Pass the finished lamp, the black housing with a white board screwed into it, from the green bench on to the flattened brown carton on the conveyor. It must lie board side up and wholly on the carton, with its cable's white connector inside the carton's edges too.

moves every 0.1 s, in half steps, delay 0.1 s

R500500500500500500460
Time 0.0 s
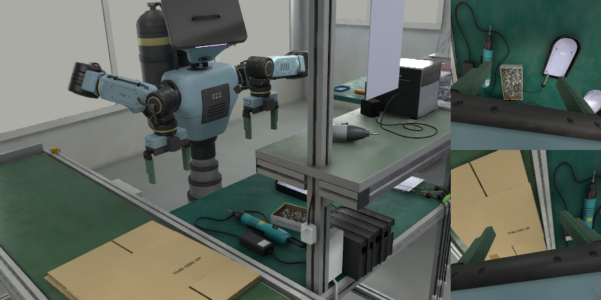C521 R453637560500600501573499568110e391572602 L522628622500600501573499568110e559586685

R497502504498500496460 L508500510
R493506508495500491460 L521500521
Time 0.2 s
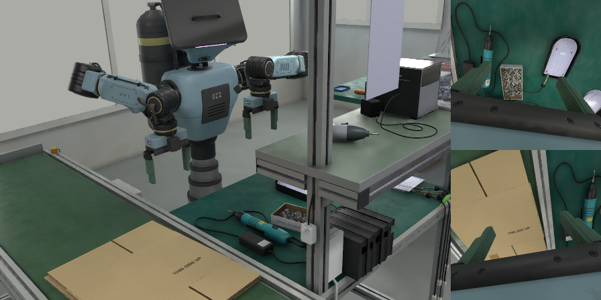C521 R453637560501600500573499568096e390573602 L523628623501600501573499568110e560586686

R490512519494500485460 L535500538
R490518528490500478460 L548500554
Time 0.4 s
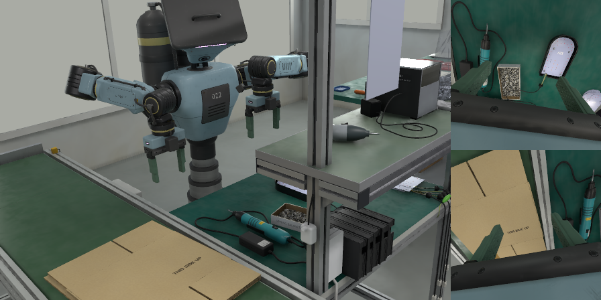C521 R452638562506600498573497568067e385577603 L526628626501600500573499568110e564586689

R496522534490500474466 L555500559
R505520538490500474500 L552500558
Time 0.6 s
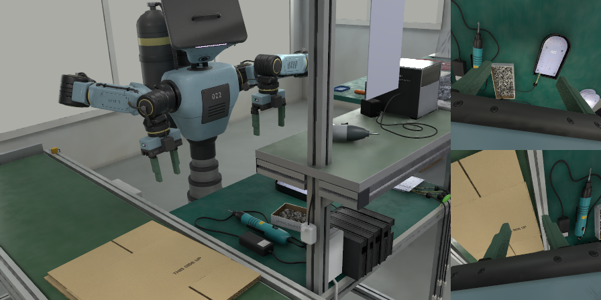C521 R451640566516598494572492569038e377586605 L532628633500600500573500568110e571587695

R513522541491500475500 L551500556
R531528552490500474500 L557500562
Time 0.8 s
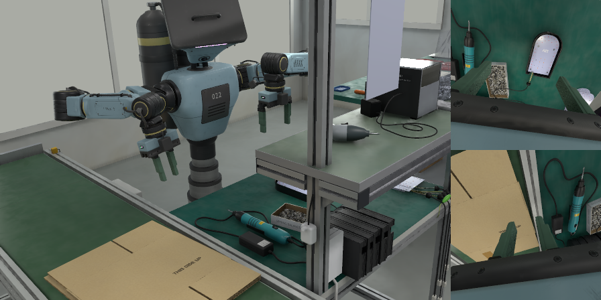C521 R453643571526596490571488569033e371601606 L538628639500600500573500568110e576588701

R547530561487502473500e499660507 L561500565
R550524553491502480500e504572507 L553500555
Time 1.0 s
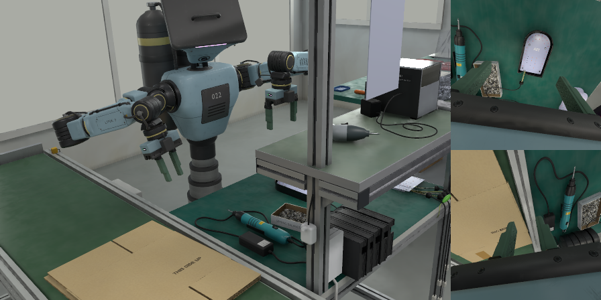C521 R458646577536592486570484570033e371620607 L544628646500600500573500568110e581589709

R540518540497500490500 L539498542
R537514530 L530498534
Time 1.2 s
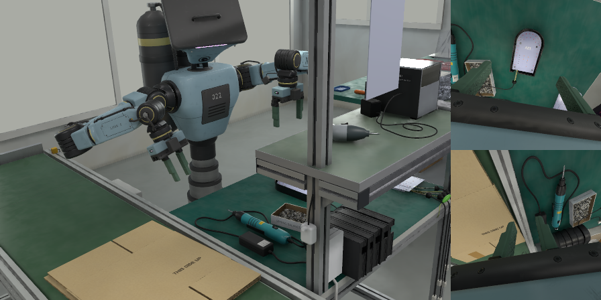C521 R463647582539591484569482570033e372621607 L549628651500600500573500568110e584589714

R534516529499500498500e505462488 L529502532
R534514534499500498500e527520483 L533500535
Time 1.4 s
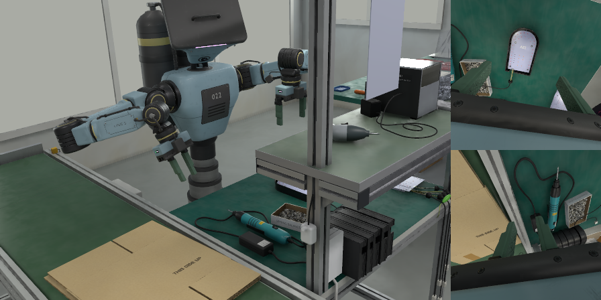C521 R466649585539590484569482570033e372615605 L552628654500600500573500568110e586590718

R543514536502500499500e554574473 L535500538
R547516536504500503500 L537500539
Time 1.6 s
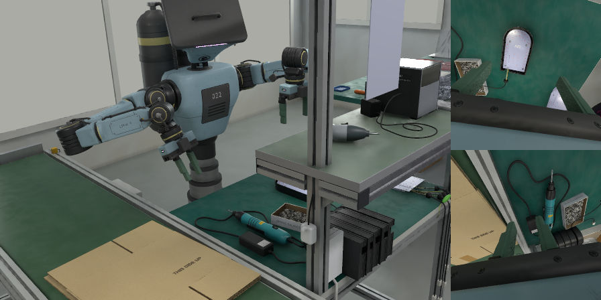C521 R470651589540590484569482570033e377623603 L555628658500600500574500568110e588590723

R553516537503500505500 L543502545
R564520545503500510500 L551500556
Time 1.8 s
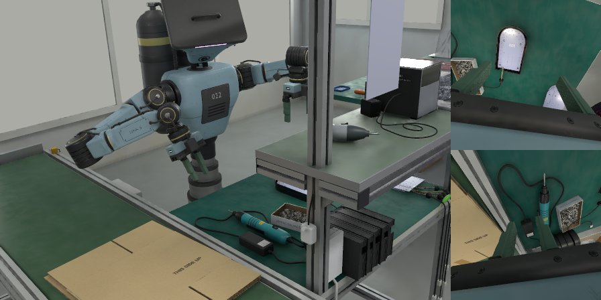C521 R476652593538591485570482570033e386631599 L560628663500600500574500568110e590592729

R577524553505500513500 L562500566e515504581
R587522559507500517500e648546471 L567500573
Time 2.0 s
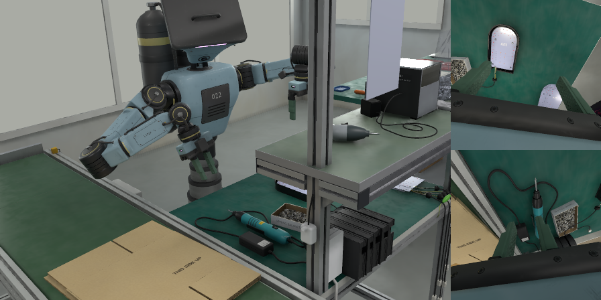C521 R484655599534593487570484570033e400638595 L566628670500600500573500568110e591592737

R587520559509500520500 L567500573
R588522556510500522500 L564500570
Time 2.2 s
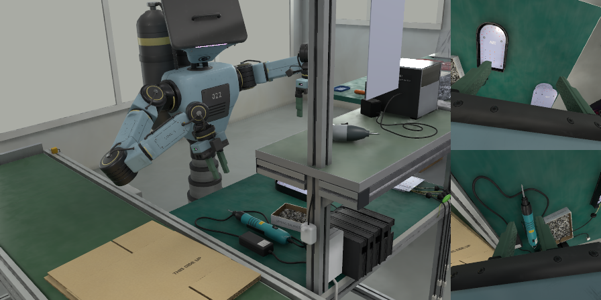C521 R493657605526596490571488569033e417642593 L573628678500600500574500568110e592594747

R588522556510500522500e630492495 L561500565
R590520556509500520500e615462494 L551500556
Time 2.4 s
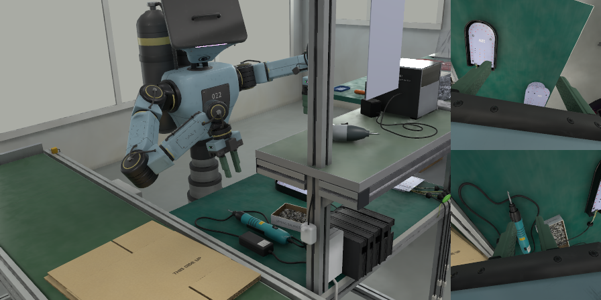C521 R503660611518598493572492569033e431642593 L580628685500600500574500568110e592595755

R588518552508500518500e606450498 L541498546
R589518554510498518500e604446507 L533500535
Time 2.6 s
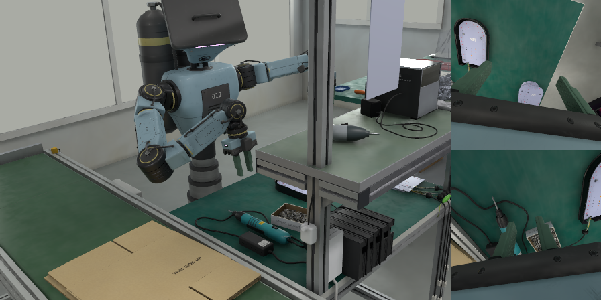C521 R512662617510599495573496568033e443636593 L585628690500600500574500568110e592596760

R589518554508498514500e599442514 L522500524
R588518552506500511500e593440520 L511500512
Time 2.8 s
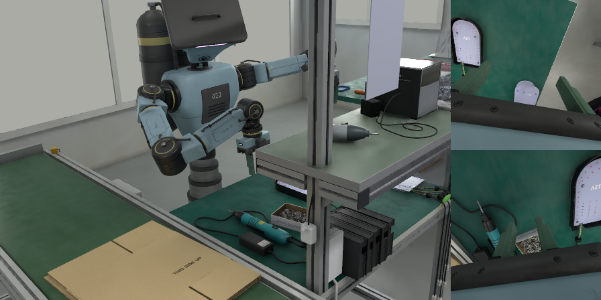C521 R522664622504600498573499569033e454630594 L587628693500600500574500568110e591597763

R584518549504500507500e585440526
R576516543505500504500e571454529
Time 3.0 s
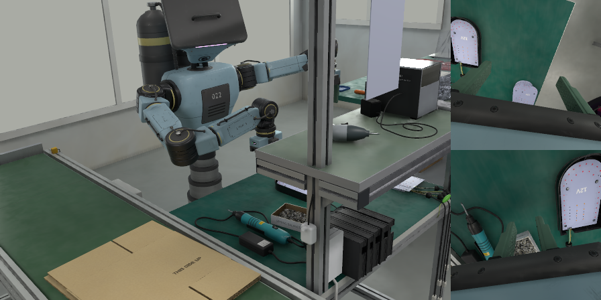C521 R531666627500600498573501569033e464624597 L588628693500600500573500568110e591597764

R566512537e560478533
R550510529
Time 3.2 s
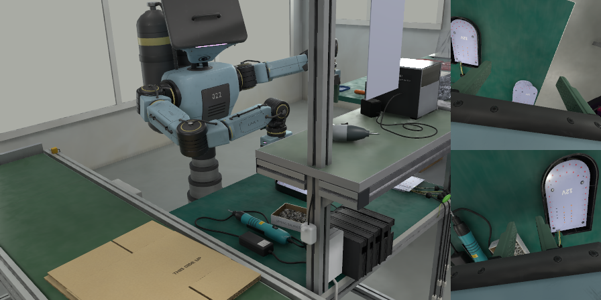C521 R538667631499600500573501568033e471621601 L588628693500600500573500568110e591597763

R539508522 L500500500
R520504512
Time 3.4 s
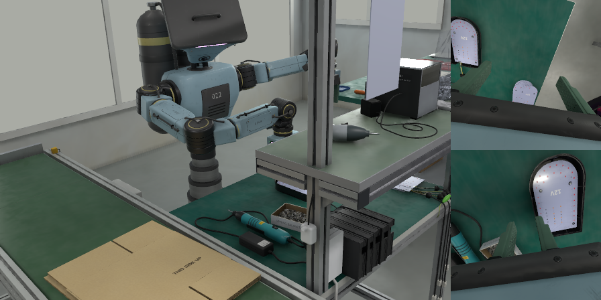C521 R542668634499600500573501569033e475621603 L588628693500600500574500568110e591597763

R507502505
hold
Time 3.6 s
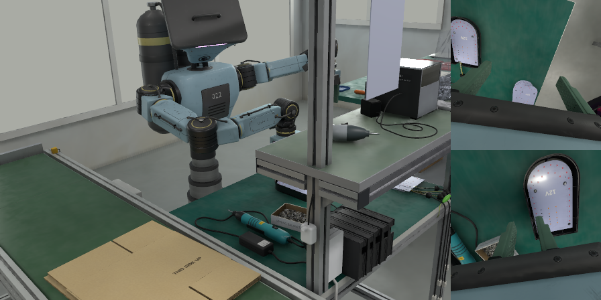C521 R543668634500600500573500569033e475621604 L588628693500600500574500568110e591597763

R500500500
R500502500
R504514498
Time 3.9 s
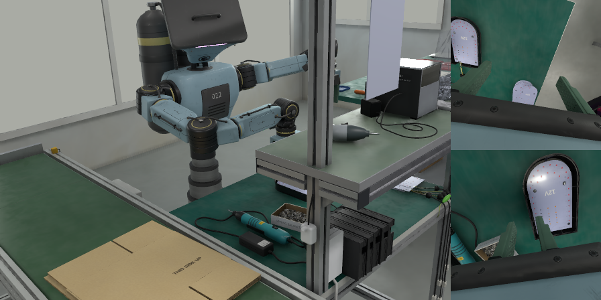C521 R543668634500600500573500569033e475621604 L588628693500600500573500568110e591597764

R507530496500498500500
R511544494
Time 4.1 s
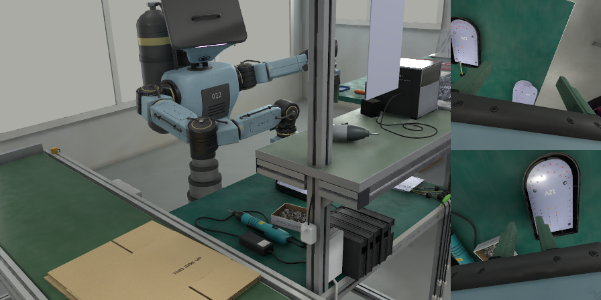C521 R544671634500600500572500569033e476622604 L588628693500600500573500568110e591597763

R512552493
R509552495
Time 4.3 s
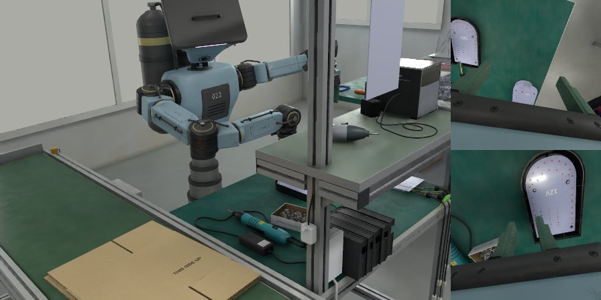C521 R545677633500600500572500569033e476625605 L588628693500600500573500568110e591597763

R505546497
R502538499
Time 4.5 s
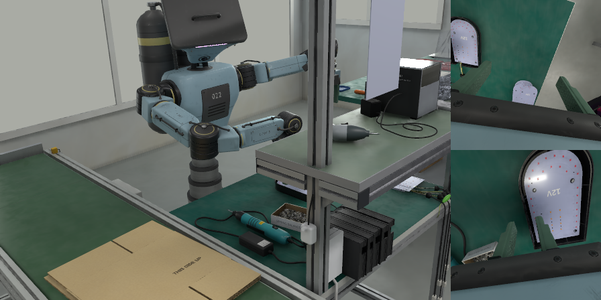C521 R546682633500600500572500569033e476628606 L588628693500600500573500568110e591597763

R500532500
R500524500
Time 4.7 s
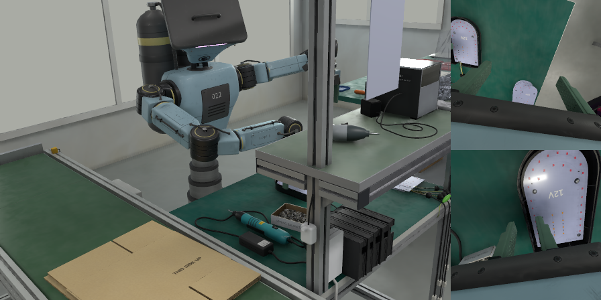C521 R546686633500600500572500569033e476629607 L588628693500600500573500568110e591597763

R500518500
hold
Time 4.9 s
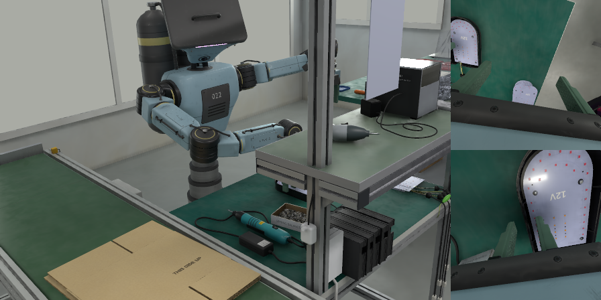C521 R546688633500600500572500569033e476631607 L588628693500600500573500568110e591597763

hold
hold
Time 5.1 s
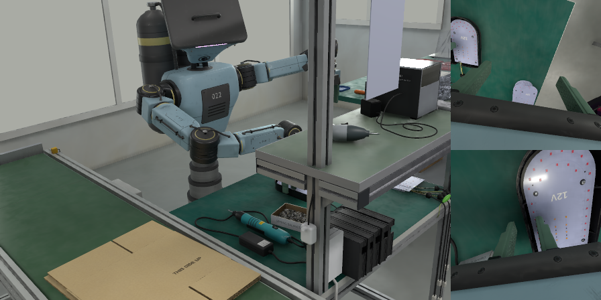C521 R546688633500600500572500569033e476631607 L588628693500600500573500568110e591597763

R500500500500500500467
hold
R500500500
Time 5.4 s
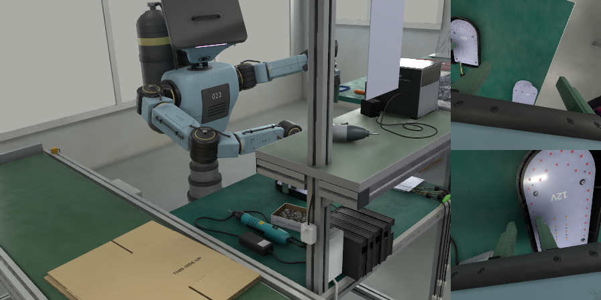C521 R546688633500600500572500569023e476631607 L588628693500600500573500568110e591597763

hold
hold
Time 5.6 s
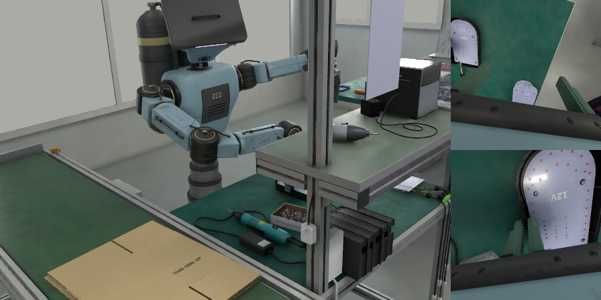C521 R546688633500600500572500569002e476631607 L588628693500600500573500568110e591597763

hold
R500490500
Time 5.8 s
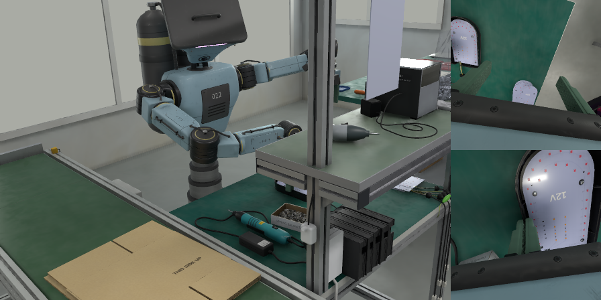C521 R546688633500600500572500569002e476631607 L588628693500600500573500568110e591597763

R500472500
R500448500499500498500e501468490
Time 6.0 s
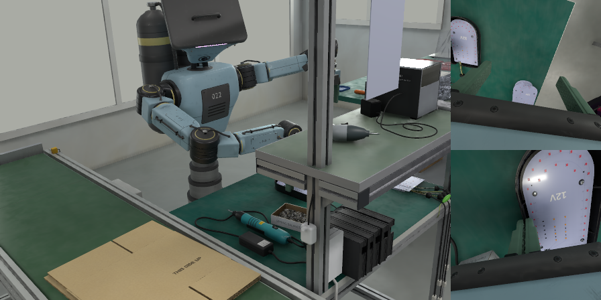C521 R546687633500600500572500569002e476630607 L588628693500600500573500568110e591597763

R499426503
R497410504495500496500
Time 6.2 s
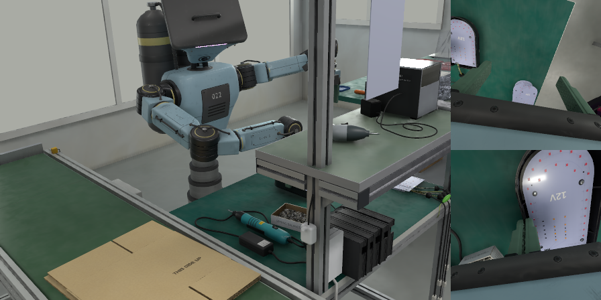C521 R546680633501600499572500569002e476625606 L588628693500600500573500568110e591597763

R496398505491500491500
R492392507488500486500
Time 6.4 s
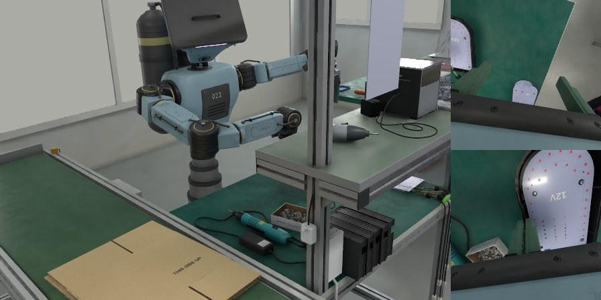C521 R545670633502600497572500569002e476620604 L588628693500600500573500568110e591597763

R490390508487500484500
R489392509485500485500e497424490
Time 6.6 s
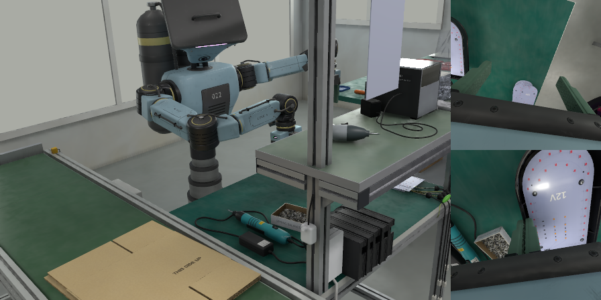C521 R545659634508599492572500569002e475614603 L588628693500600500573500568110e591597763

R489392509486500487500e492400493
R484390509486500487500e484394495
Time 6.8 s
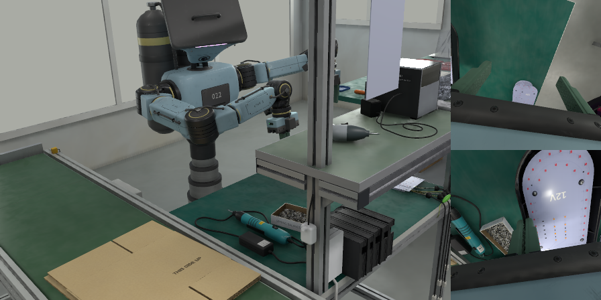C521 R544647635513598486572500569002e474604602 L588628693500600500573500568110e591597763

R479392507485500485500e479404500
R475392505485500485500e470400503
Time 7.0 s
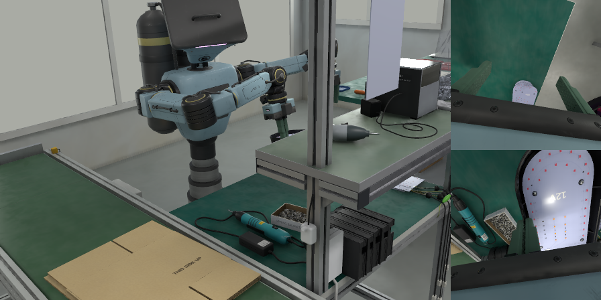C521 R542635636518597481572500569002e472593602 L588628693500600500573500568110e591597763

R471394502485500485500e463408504
R467396502488500486500e456408508
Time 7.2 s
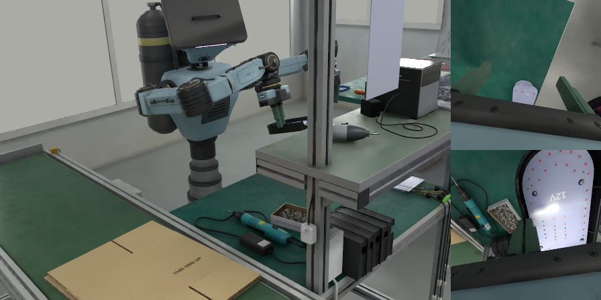C521 R539624636523594476572500569002e468583603 L588628693500600500573500568110e591597763

R462398501489500488500e452420508
R455400497487500489500e446424509
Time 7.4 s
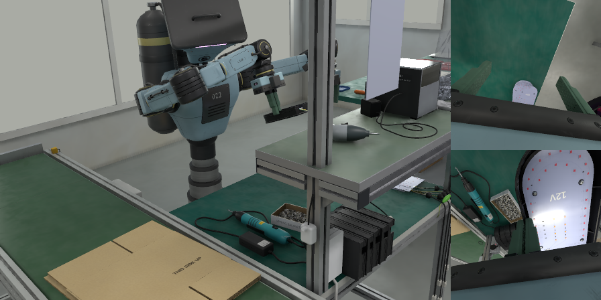C521 R535613636528592471572500569002e463574603 L588628693500600500573500568110e591597763

R449402494487500489500e437428510
R445408491490500490500e433438507
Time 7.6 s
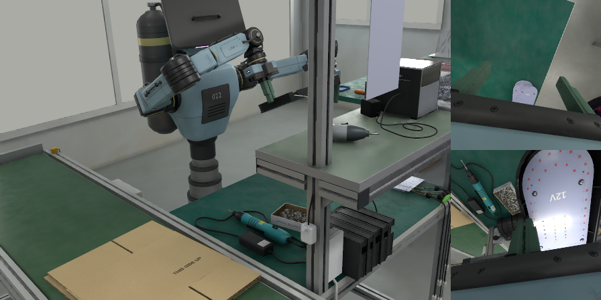C521 R530602635531589467572500570002e457566605 L588628693500600500574500568110e591597763

R442416491491500491500e426442511
R444428490491500491500e430454509
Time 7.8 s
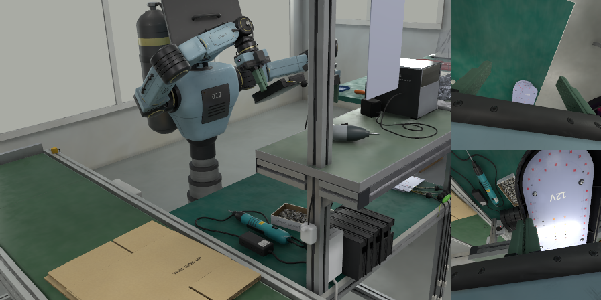C521 R524592634535587464572500570002e449560606 L588628693500600500573500568110e591597763

R449442490493500492500e437468505
R456456490494500494500e442472507
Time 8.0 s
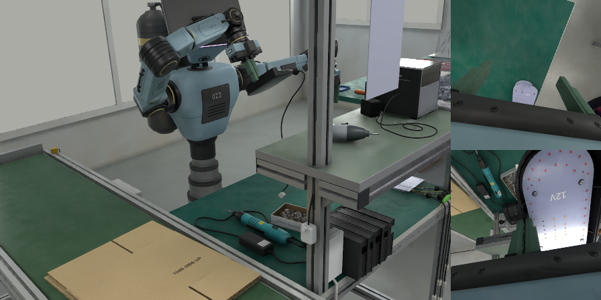C521 R518585633537584461572500570002e442556606 L588628693500600500573500568110e591597763

R466466492495500496500e452478508
R479478495496500497500e471488505
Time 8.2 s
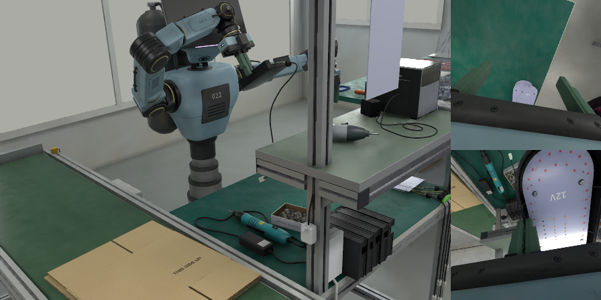C521 R514581632539583460572500570002e437553607 L588628693500600500574500568110e591597763

R492490498499500498500
hold
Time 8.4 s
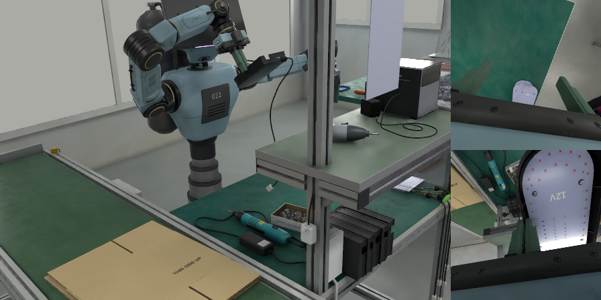C521 R512579632540582459572500570002e435553607 L588628693500600500573500568110e591597763

hold
hold
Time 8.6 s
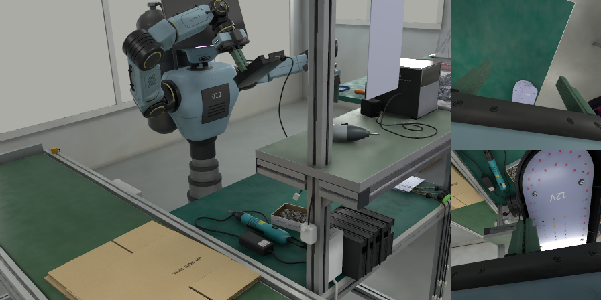C521 R512579632540582459572500570002e435553607 L588628693500600500573500568110e591597763

hold
hold
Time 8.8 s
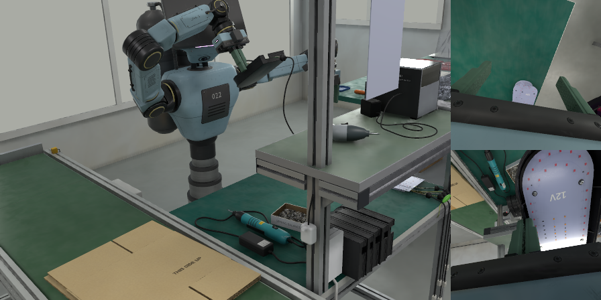C521 R512579632540582459572500570002e435553607 L588628693500600500574500568110e591597763

hold
hold
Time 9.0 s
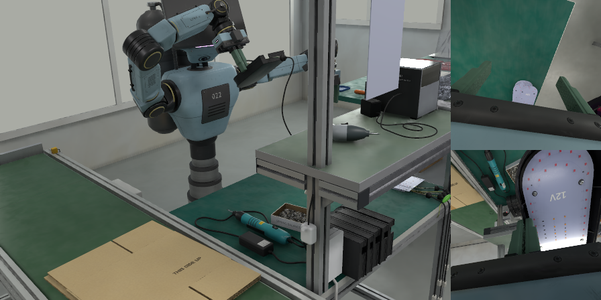C521 R512579632540582459572500570002e435553607 L588628693500600500574500568110e591597763

R500500500499500498500
hold
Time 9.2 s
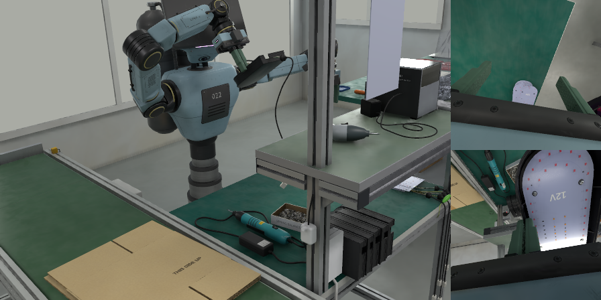C521 R512579632540582459572500570002e435553607 L588628693500600500573500568110e591597763

hold
hold
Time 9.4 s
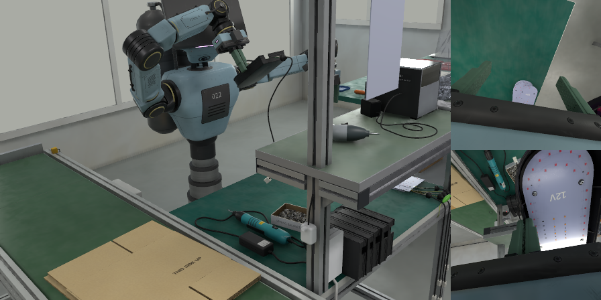C521 R512579632540582459572500570002e435553607 L588628693500600500573500568110e591597763

hold
hold
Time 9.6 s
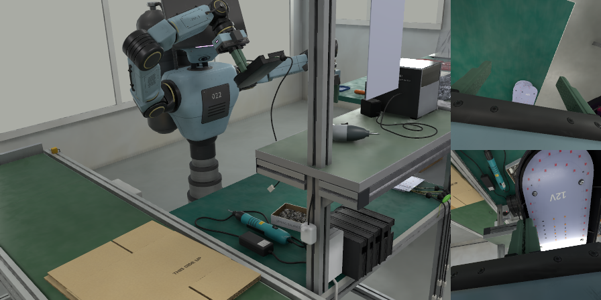C521 R512579632540582459572500570002e435553607 L588628693500600500573500568110e591597763

hold
hold
